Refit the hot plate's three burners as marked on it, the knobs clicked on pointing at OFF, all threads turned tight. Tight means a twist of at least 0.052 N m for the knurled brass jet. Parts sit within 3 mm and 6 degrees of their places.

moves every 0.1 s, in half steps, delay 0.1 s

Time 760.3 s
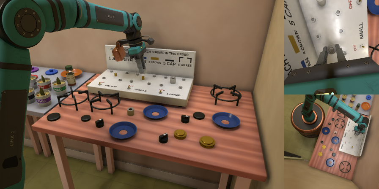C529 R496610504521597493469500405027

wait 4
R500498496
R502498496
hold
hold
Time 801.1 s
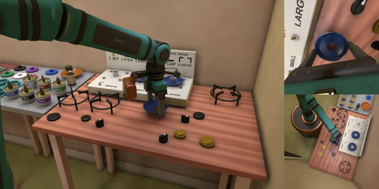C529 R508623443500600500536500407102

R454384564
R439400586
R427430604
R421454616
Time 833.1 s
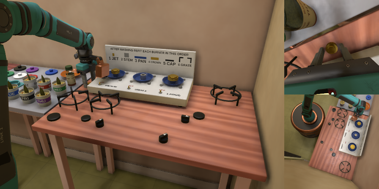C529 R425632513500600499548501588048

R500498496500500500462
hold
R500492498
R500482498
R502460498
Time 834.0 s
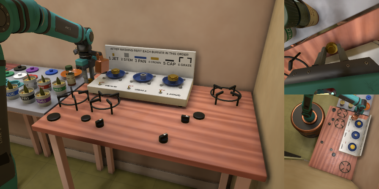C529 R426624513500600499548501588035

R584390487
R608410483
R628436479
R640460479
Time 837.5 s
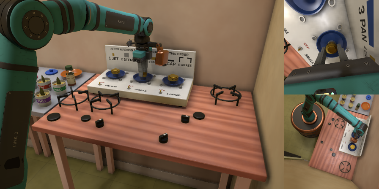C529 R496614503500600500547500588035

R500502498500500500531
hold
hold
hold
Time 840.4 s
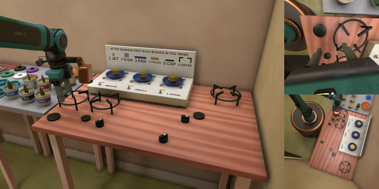C529 R414614447501600500504500600066

R448560462
R470554478
R486540490
R494526496
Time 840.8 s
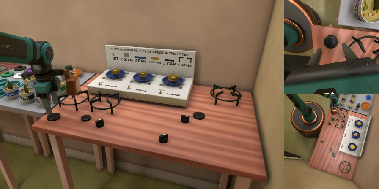C529 R403623440500600500498500600066

R498514498
hold
hold
hold
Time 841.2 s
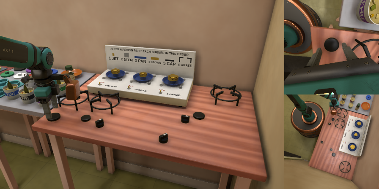C529 R403627439500600500498500600066

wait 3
R498498500
hold
hold
R498504498
R500510498
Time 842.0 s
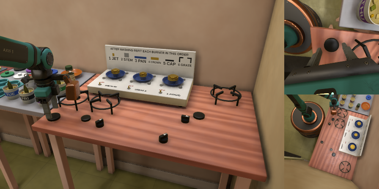C529 R403627440500600500498500600066

R500520498
R500524498
R498524498
R498518498
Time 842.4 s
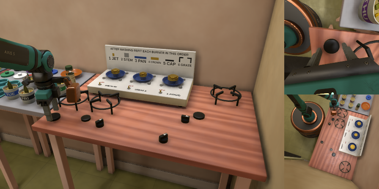C529 R403630440500600500498500600066

hold
hold
hold
hold
R500498498500500500460
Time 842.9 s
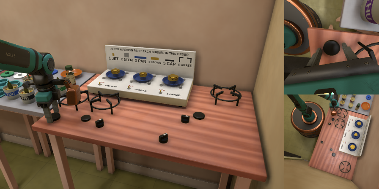C529 R403632440500600500498500600066

R500498498500500500460
R500498500500500500460
R500498500500500500490
R500492500500500500490
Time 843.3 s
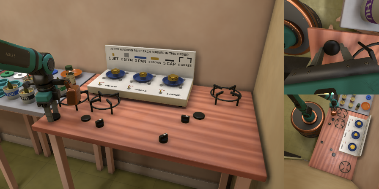C529 R403632440500600500498500600052

R500482498500500500490
R502462498
R508436502
R526414510
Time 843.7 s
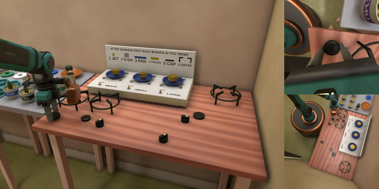C529 R403630440500600500498500600052

R554402520
R582406532500502500500
R608420541
R624440549
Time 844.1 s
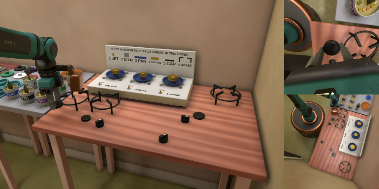C529 R409616442500600500498500600052

R634460553500502498500
R638474555500502498500
R640482555500504498500
R640486555
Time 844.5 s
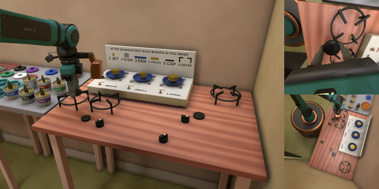C529 R429609450499600500499500600052

R640486555
R640488553500502498500
R640488553
R640488555500502498500
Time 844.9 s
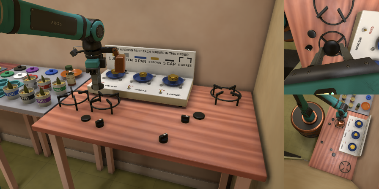C529 R451606459499600500501500600052

R640488555
R640488555500504498500
R640488555
R640486555
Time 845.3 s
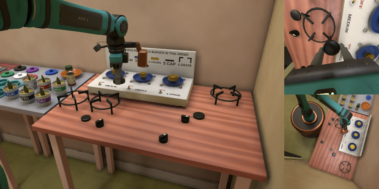C529 R473605468500600500502500600052

R640486555
R640486555502502500500
R640488555
R638488555500504500500
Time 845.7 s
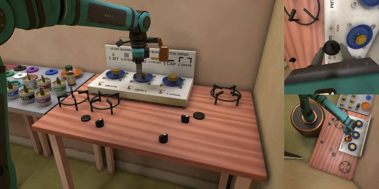C529 R495603477500600500503500600052

R638490555
R632496553
R622502547
R600512539502502498500
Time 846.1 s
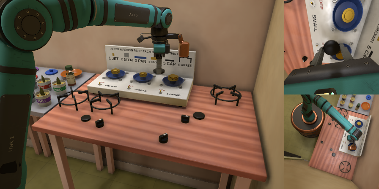C529 R517602486499600499505501600052

R572520528
R544526516
R520522508
R506516502
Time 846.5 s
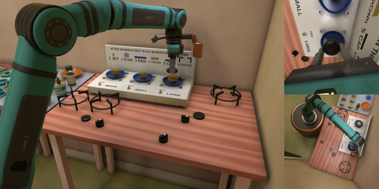C529 R531605491500600500506500600052

R500508500
hold
hold
hold
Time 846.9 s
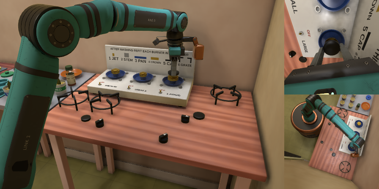C529 R532607492500600500506500600052

hold
R498502500
R498506500
R498510500
R498510498
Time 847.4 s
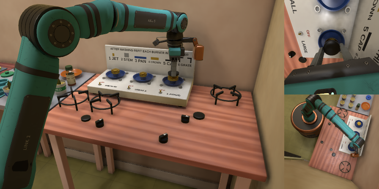C529 R532608492500600500506500600052

R498508498
R498506498
R498506500
R498506500
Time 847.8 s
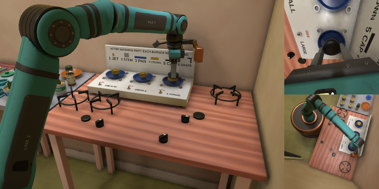C529 R532610492500600500506500600052

R498506500
R498506498
hold
hold
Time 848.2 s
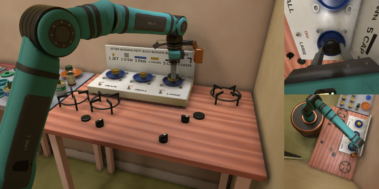C529 R532611492500600500506500600052

hold
R500502498500500500512
hold
hold
hold
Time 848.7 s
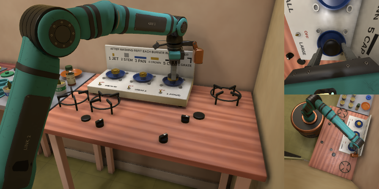C529 R532612492500600500506500600064

R498494500
R498484500
R500472496
R506456480
R514448458
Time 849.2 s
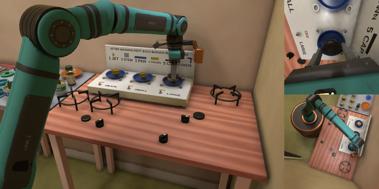C529 R532610492500600500506500600064

R528458424
R537478396
R545504376
R549520366
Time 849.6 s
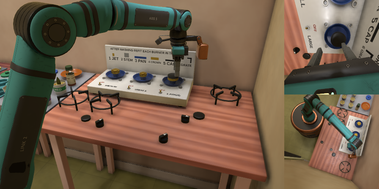C529 R535604483500600500506500600064

R549532364
R551538364498502500500
R549542366
R547548372
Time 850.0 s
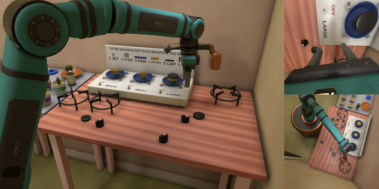C529 R543608462500600501506499600064

R541548384
R535548402
R524546430
R514542456
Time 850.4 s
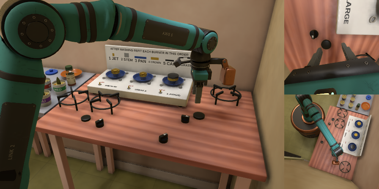C529 R551616443500600500507500600064

R506532478
R500522492
hold
R498504500
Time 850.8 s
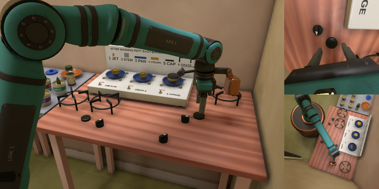C529 R553622437500600500507500600064

hold
hold
R498502500500500500495
R498508500
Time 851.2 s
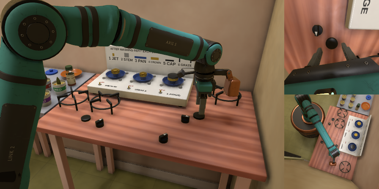C529 R553623437500600500507500600064

R496518500
R496528500
R496534500
R498536500
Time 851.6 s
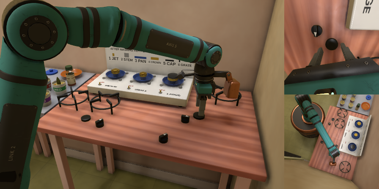C529 R553626437500600500507500600059

R498528500
R498520500
hold
hold
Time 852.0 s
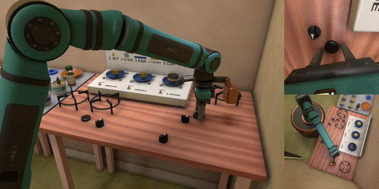C529 R553631437500600500507500600059

R498500500
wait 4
R496496500
hold
hold
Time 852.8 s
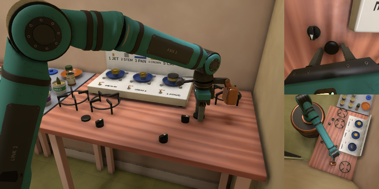C529 R553632438500600500507500600059

R496496500500500500460
R498496500500500500460
R498496500500500500460
R498496500500500498490
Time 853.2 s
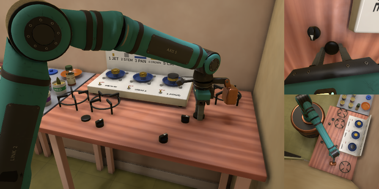C529 R552632438500600500507500600045

R498492500500500498490
R498482500500500500490
R496462502
R492438504
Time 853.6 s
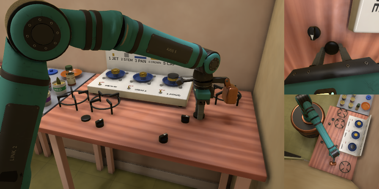C529 R552631438500600500507500600045

R478416516
R458400532
R434404552
R414416569
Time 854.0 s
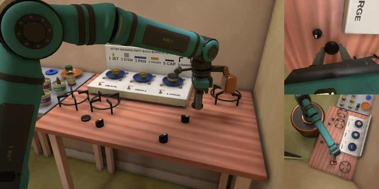C529 R549619440500600500507500600045

R400436581
R393454589
R389470591
R387478593502500500500
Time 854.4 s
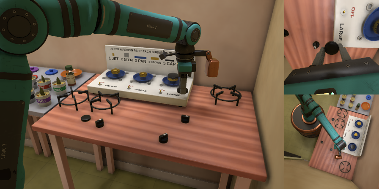C529 R534609453500600499507501600045

R387482593
R387484595
R387484595
R387484595
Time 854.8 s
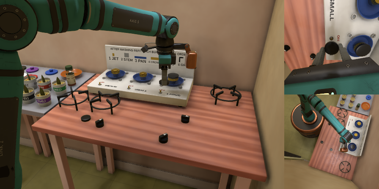C529 R517607468500600500507500600045

R387484593
R387484593500498500500
R387484593
R389484593
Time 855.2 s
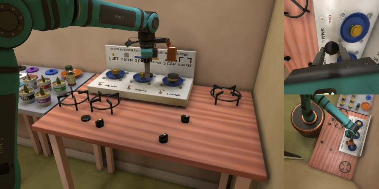C529 R499604482501600500506500600045

R389486593
R389486593
R389486593
R389488591
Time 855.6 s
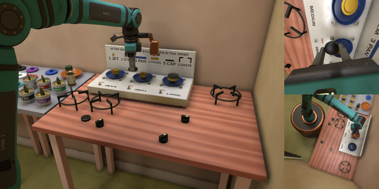C529 R482603497501600499506501600045

R395496587
R404502579
R422512562
R444520542
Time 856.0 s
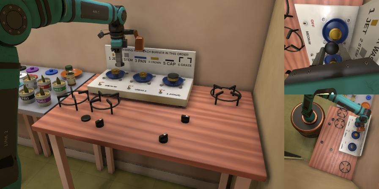C529 R465602511501600499506501600045

R468524524
R486522510
R496514502
hold
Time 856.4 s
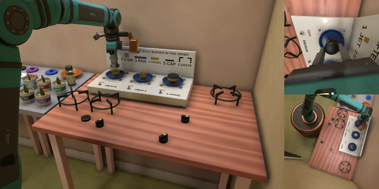C529 R460606516500600499506501600045

R500502498
hold
R500498498
hold
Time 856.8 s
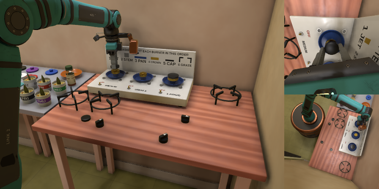C529 R460607516500600500506500600045

hold
hold
hold
R502496494
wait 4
R500502498
R500506496
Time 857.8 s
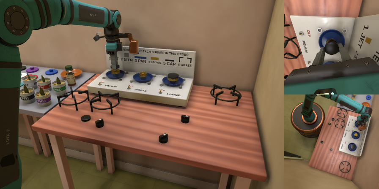C529 R460607515500600500506500600045

R500510496
R500510496
R500508498
R500508498
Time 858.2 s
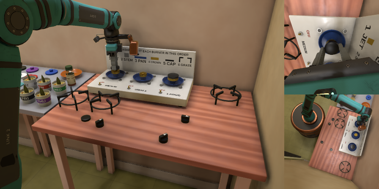C529 R460609515500600499506500600045

R500506498
R500506498
R500506498
R500506498
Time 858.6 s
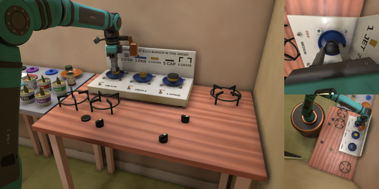C529 R460610515500600499506501600045

hold
hold
R502502498500500500512
hold
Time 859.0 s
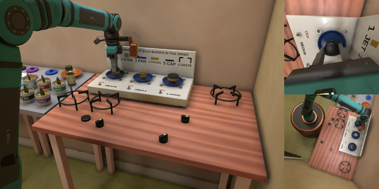C529 R460611515500600500506500600045

hold
R500496496
R500494496
R498484494
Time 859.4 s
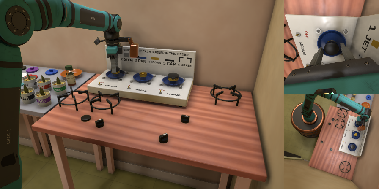C529 R460612515500600499506500600057

R498472490
R492460468502498500500
R484452442502496500500
R473454408500494500500
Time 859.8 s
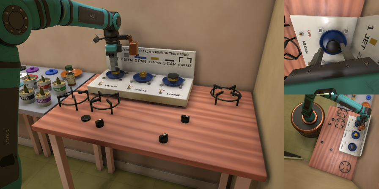C529 R459608513500600500505500600057

R467456382500492500500
R463464366500490500500
R461468358500488500500
R459472354500488500500
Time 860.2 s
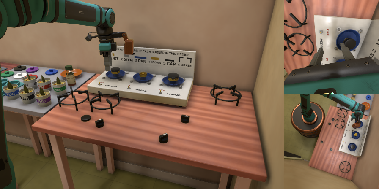C529 R454602496501600500501500600057

R459474354498488500500
R459474354498488500500
R459476354498488500500
R457484354500488502500
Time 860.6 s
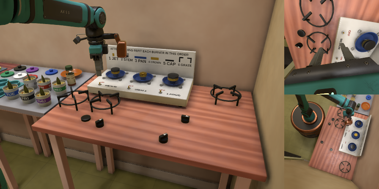C529 R448598473501600500494500600057

R457494354500490502500
R459520360500490500500
R463546370500490500500
R469580390498488500500
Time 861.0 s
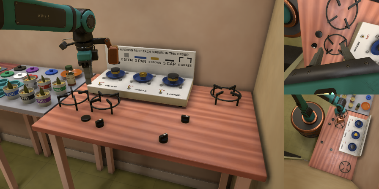C529 R442598451500600500488500599057

R475604414498488500500
R484614442498490500500
R490610464500492500500
R494592480
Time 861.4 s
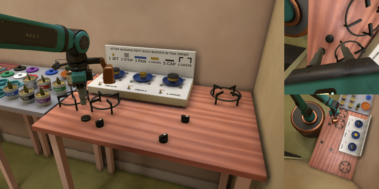C529 R438614438500600500482500598057

R496570490
R498546496
R498528498
hold
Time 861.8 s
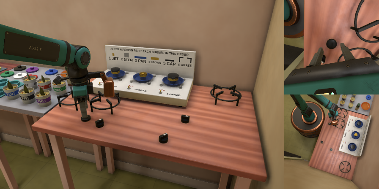C529 R437625436500600500481500598057

R500504498
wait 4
R498500500
hold
hold
